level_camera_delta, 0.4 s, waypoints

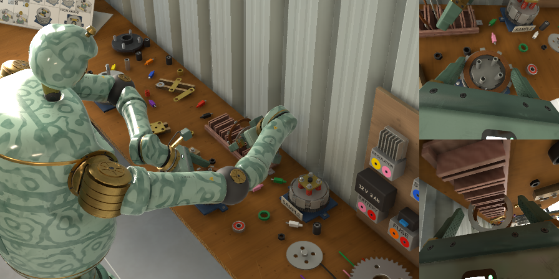R 71 1308 1508, -37 75 54, -83 0 -56, 110. L -49 1288 1338, 76 63 15, 19 0 -98, 92. Base. Camera 1363, -2 65 76, 100 4 0

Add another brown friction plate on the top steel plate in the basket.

R501500500500500500474 L501500500500500501518 B500500500
